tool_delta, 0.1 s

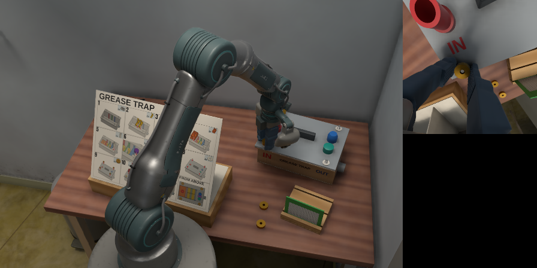R 160 1061 966, -1 100 0, 41 0 -91, 27. Base. Camera 1197, -4 72 69, 100 6 0

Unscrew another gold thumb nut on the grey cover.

R502500500501501486496 B500500500
